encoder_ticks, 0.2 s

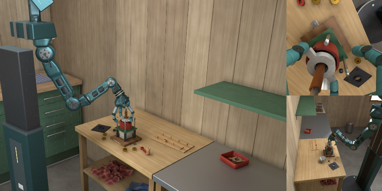R joints 43 18 107 -18 -88 -156, 372 -325 1010, 0 0 -100, -30 95 0, 95, tips 0 -62 152, 41 23 152, -50 29 152. Torso joints 802. Base. Camera -972 -1423 1766, 78 54 -33, 58 -82 2
2542,2251,3260,1839,1045,271,95,0,-62,152,41,23,152,-50,29,152,802,0,0,2048

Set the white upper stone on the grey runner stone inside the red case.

2541,2244,3257,1838,1057,275,81,0,-55,153,40,22,152,-41,25,152,802,0,0,2048
